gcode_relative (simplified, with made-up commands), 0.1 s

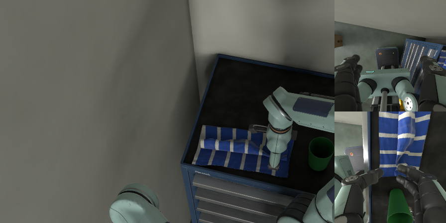R 126 -467 1031, 1 -1 -100, -19 -98 0, 35, tips 0 -29 176, 15 28 178, -15 28 178. L 442 -83 1239, 0 0 -100, 0 -100 0, 152, tips 0 92 177, 15 -91 178, -15 -91 178. Camera 221 338 2569, 14 -52 -84, -99 -8 -11

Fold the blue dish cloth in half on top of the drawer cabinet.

T1 G91 G1 X-1.4 Y-7.8 Z0.3 A0.0 B0.0 C0.0 S34.9
